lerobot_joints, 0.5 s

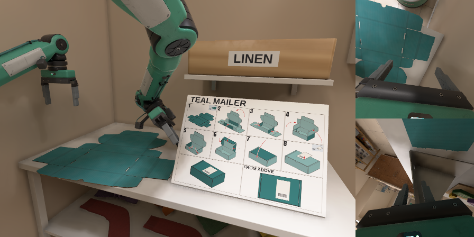R joints 72 13 -115 43 -98 106 -58, 624 -308 118, -48 -63 -62, 85 -16 -50, 34. L joints 41 2 -17 77 14 -116 18, 676 152 220, 0 0 -100, 0 100 0, 110. Torso joints 819. Base. Camera -32 -431 377, 95 17 -26, 18 -98 2
{"right_j1.pos": 71.9, "right_j2.pos": 13.2, "right_j3.pos": -115.3, "right_j4.pos": 43.5, "right_j5.pos": -98.3, "right_j6.pos": 106.2, "right_j7.pos": -57.7, "right_grip.pos": 31, "left_j1.pos": 40.7, "left_j2.pos": 1.7, "left_j3.pos": -17.4, "left_j4.pos": 77.5, "left_j5.pos": 13.8, "left_j6.pos": -115.7, "left_j7.pos": 18.4, "left_grip.pos": 100, "t1.pos": 818.6, "forward.pos": 0.0, "left.pos": 0.0, "turn_left.pos": 0.0}

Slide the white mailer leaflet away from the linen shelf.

{"right_j1.pos": 70.7, "right_j2.pos": 15.9, "right_j3.pos": -115.9, "right_j4.pos": 46.1, "right_j5.pos": -98.9, "right_j6.pos": 104.1, "right_j7.pos": -56.7, "right_grip.pos": 31, "left_j1.pos": 40.7, "left_j2.pos": 1.7, "left_j3.pos": -17.4, "left_j4.pos": 77.4, "left_j5.pos": 13.8, "left_j6.pos": -115.7, "left_j7.pos": 18.4, "left_grip.pos": 100, "t1.pos": 818.6, "forward.pos": 0.0, "left.pos": 0.0, "turn_left.pos": 0.0}
